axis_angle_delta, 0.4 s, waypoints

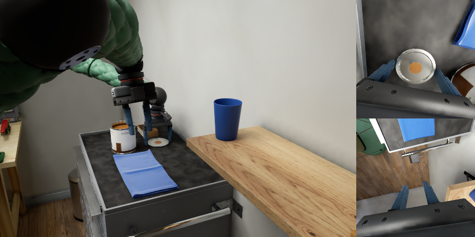R 601 -184 1231, 5 -27 -96, 100 2 5, 39. L 814 286 976, 0 1 -100, -100 0 0, 103. Camera 387 -941 1529, 37 87 -33, 92 -40 -1

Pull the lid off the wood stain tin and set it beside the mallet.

right position: 0.0 0.0 0.0
left position: 0.0 0.0 -0.7; gripper: 9.3
